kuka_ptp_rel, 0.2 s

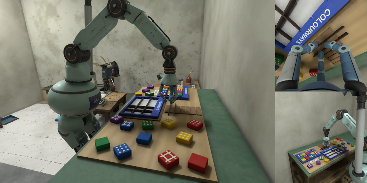R joints 4 41 89 0 43 -21, 538 -41 67, -2 0 -100, 96 29 -2, 21, tips 0 -19 147, 16 9 147, -16 10 147. Torso joints 284. Base. Camera 597 -852 366, -27 92 -29, 96 26 -5

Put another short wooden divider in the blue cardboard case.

PTP_REL {A1 -0.28, A2 3.04, A3 -6.10, A4 0.25, A5 2.90, A6 11.42}
GRIP(21.2)
